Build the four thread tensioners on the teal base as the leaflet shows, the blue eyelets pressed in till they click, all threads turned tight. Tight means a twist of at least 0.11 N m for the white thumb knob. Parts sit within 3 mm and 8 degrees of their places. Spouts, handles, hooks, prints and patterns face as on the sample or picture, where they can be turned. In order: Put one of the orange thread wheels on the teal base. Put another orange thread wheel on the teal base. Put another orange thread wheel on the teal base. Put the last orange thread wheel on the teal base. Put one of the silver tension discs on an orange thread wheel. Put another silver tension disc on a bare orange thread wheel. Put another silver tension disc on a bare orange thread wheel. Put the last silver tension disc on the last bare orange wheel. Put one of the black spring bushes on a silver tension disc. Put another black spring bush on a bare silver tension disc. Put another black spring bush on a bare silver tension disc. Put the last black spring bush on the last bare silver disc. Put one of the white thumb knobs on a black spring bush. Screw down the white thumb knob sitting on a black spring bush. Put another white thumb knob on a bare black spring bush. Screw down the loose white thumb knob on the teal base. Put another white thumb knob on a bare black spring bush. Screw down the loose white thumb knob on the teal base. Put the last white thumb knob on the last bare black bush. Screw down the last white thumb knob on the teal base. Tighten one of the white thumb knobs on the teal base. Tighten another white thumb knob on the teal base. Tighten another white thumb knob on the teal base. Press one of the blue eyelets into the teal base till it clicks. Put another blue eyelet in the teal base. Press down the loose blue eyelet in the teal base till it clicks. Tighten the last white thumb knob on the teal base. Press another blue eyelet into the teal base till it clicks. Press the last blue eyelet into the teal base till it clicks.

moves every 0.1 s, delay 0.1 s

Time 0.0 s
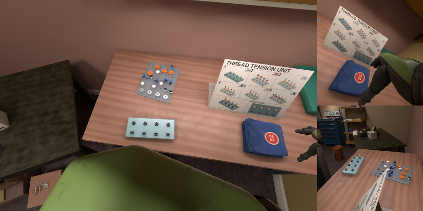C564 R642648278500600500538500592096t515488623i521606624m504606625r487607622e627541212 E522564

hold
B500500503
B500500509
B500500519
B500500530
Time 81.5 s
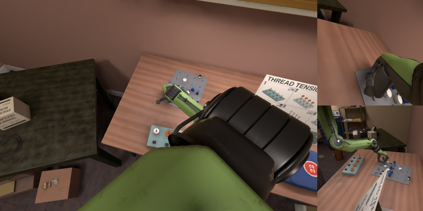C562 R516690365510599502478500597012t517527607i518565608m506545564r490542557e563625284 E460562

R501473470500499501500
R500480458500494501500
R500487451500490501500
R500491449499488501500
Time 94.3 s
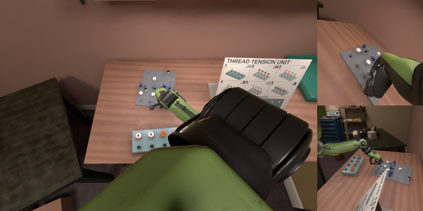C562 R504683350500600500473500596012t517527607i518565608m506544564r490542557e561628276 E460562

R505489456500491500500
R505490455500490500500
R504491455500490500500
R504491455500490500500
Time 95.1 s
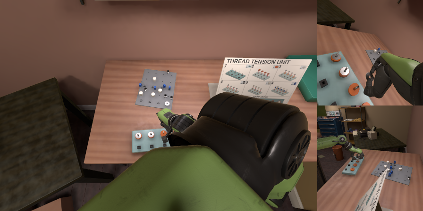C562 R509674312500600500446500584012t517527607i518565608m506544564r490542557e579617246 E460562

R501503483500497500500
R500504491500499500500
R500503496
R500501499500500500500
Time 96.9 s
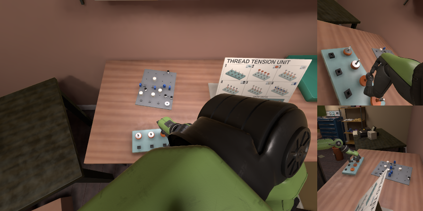C562 R509681307500600500443500582012t517527607i518565608m506544564r490542557e577616240 E460562

R500513500
R500515500
R500513500
R500510500
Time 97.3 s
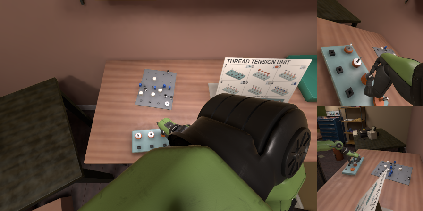C562 R509686307500600500443500582012t517527607i518565608m506544564r490542557e575617240 E460562

R500506500
hold
hold
Rt500501499i500496498
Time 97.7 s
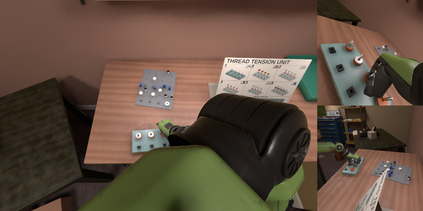C562 R509688307500600500443500582012t517527607i518565608m506544564r490542557e575618240 E460562

Ri500499500
Rt500499500i500501500
Rt500498500i500502500
Rt500496501i500504500
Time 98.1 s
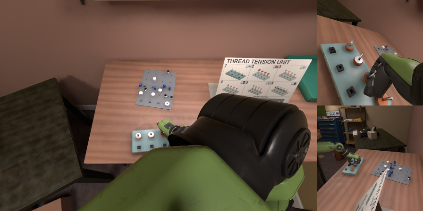C562 R509688307500600500443500582013t517527607i518565608m506544564r490542557e575618240 E460562

Rt499495500i499505500
Rt499495500i499507500m500499504r500499504
Ri499505499m500499507r500499505
Rm500499507r500499506
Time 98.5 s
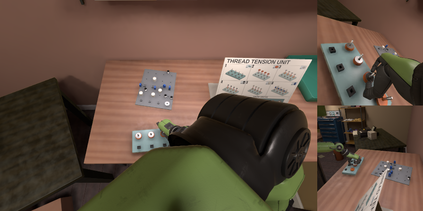C562 R509688307500600500443500582022t517521607i517572608m506544567r490541560e575618240 E460562

Rm500500505r500499505
Rm500500503
hold
R499499500m500500501
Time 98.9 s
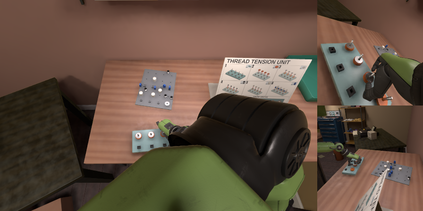C562 R509688307500600500443500582023t516520607i516573607m506543573r490540566e575618240 E460562

R499494500
R500486501
R502478510500502500500
R504476521500505500500
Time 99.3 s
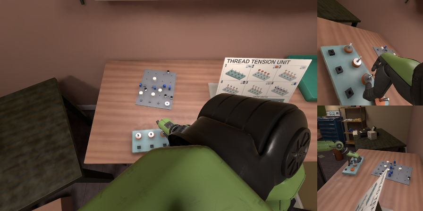C562 R510682309500600500444500583023t516520607i516573607m506543574r490540566e577617242 E460562

R506487534500508500500
R508500544500512500500
R509507549500514500500
R509508549500514499500
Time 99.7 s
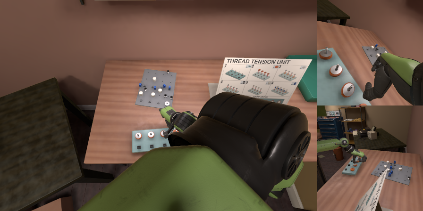C562 R512680323500600500456500590023t516520607i516573607m506543574r490540566e580618254 E460562

R509508550500515499500
R509507549500515500500
R508507543501513500500
R507508535500510500500
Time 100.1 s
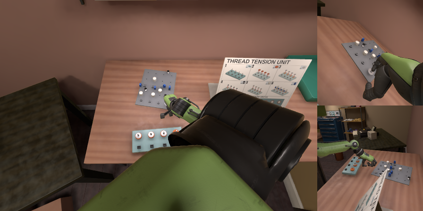C562 R516684346500600500479500598023t516520607i516573607m506543574r490540566e575621272 E460562

R505508522500506500500
R503507512
R502504505500501500500
hold
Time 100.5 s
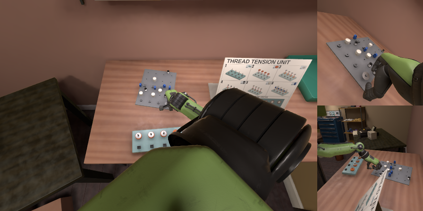C562 R518688352500600500485500599023t516520607i516574607m506543574r490540566e572623276 E460562

hold
hold
hold
R496504505500499500500
R493509510
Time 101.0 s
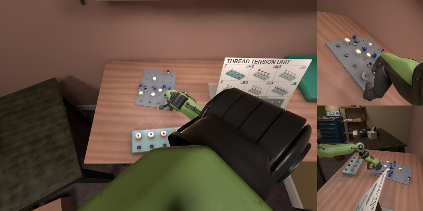C562 R517688353500600500485500599023t516520607i516574607m506543574r490540566e571623277 E460562

R495512507500499500500
R498512502500498500500
R501510500
R501507500500499500500
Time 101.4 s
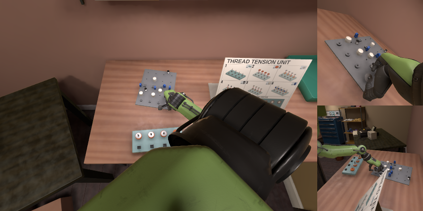C562 R516693355500600500483500599023t516520607i516573607m506543574r490540566e568625277 E460562

R500505500500499500500
R499504500
hold
R500500500
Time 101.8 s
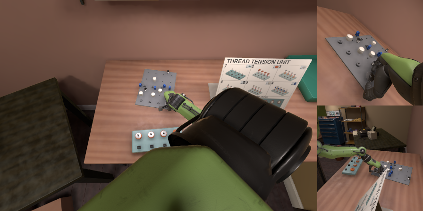C562 R516695355500600500482500598023t516520607i516574607m506543574r490540566e567625277 E460562

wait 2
Rt501505499i501496500
Rt501506499i501495500
hold
Rt500502500i500495500
